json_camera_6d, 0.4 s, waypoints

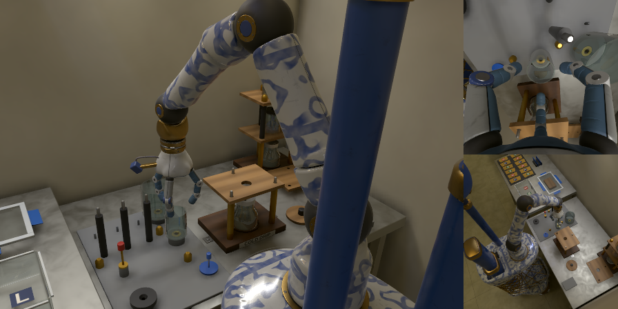R -143 120 997, -3 90 44, 13 -43 89, 70, tips 0 -43 147, 37 21 146, -37 22 146. Base. Camera 676, 3 -90 -43
{"arm": {"position": [-0.143, 0.120, 0.997], "rotation": [-0.991, -0.085, 0.101, 0.127, -0.428, 0.895], "gripper": 0.070, "thumb": [0.000, -0.043, 0.147], "index": [0.037, 0.021, 0.146], "middle": [-0.037, 0.022, 0.146]}, "base": [0.000, 0.000, 0.000]}

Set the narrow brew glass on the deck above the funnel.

{"arm": {"position": [-0.144, 0.147, 1.010], "rotation": [-0.991, -0.085, 0.101, 0.128, -0.428, 0.895], "gripper": 0.063, "thumb": [0.000, -0.038, 0.147], "index": [0.033, 0.019, 0.146], "middle": [-0.033, 0.020, 0.146]}, "base": [0.000, 0.000, 0.000]}
